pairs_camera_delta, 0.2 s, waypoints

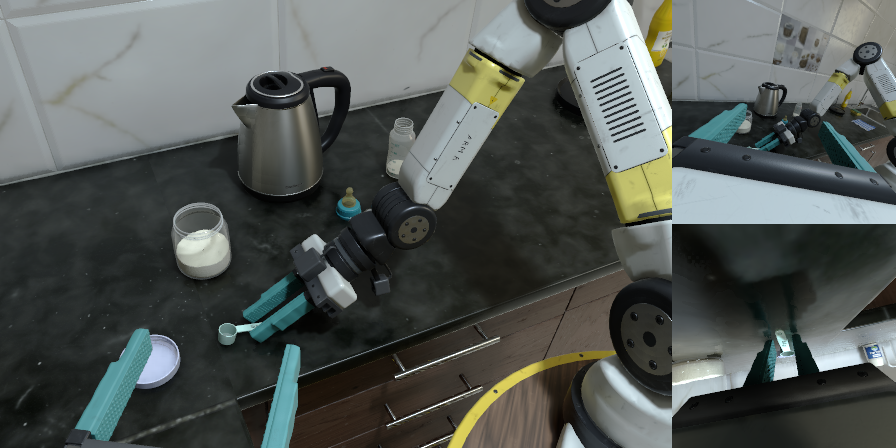R -113 143 871, -80 60 12, 37 63 -68, 27. L -96 105 473, 11 -58 81, 99 9 -8, 110. Camera 712, 3 -74 -67

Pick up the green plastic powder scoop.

R: position x=-1 y=+0 z=+0 rotation rx=+0.0 ry=+0.0 rz=-0.1 grip=-27 | L: position x=+0 y=+0 z=+0 rotation rx=+0.0 ry=+0.0 rz=+0.0
